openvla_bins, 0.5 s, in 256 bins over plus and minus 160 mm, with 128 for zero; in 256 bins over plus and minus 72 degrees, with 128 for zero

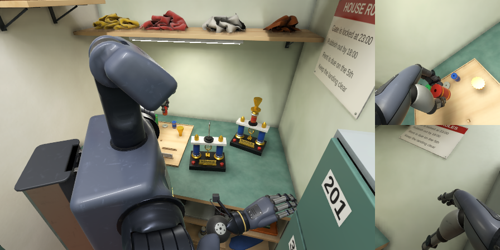R 301 279 639, 82 32 48, 51 -79 -35, 96, tips 15 -12 123, 21 106 124, 4 106 125, -13 107 122, -28 104 102. L -144 -99 1215, 1 83 56, -20 55 -81, 23, tips 16 -28 124, 24 -65 125, 6 -66 125, -10 -42 56, -22 -42 51. Base. Camera 1602, -1 -83 -55

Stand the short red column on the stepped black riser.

128 128 128 128 128 128 255 128 128 128 128 128 128 128 128 128 128 128 128 128 128 128 195 136 63 128 158 148 21 128 128 128 128 128 128 128 128 128 128 128 128 128 128 128 128 128 128
